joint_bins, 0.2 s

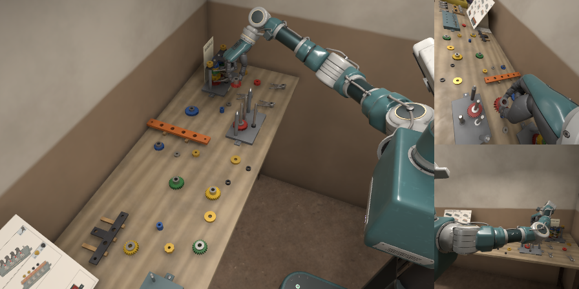R joints 68 54 -37 49 94 -92 -50, 596 -430 211, -13 15 -98, 72 69 1, 8, tips 15 30 124, 16 62 126, 6 46 62, -10 43 56, -22 42 51. Torso joints 752. Base. Camera 271 501 924, 27 -62 -74, -92 -40 0

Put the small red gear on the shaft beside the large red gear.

128 127 128 128 128 128 128 0 128 128 128 128 128 128 128 128 128 128 128 128 128 128 128 128 103 105 128
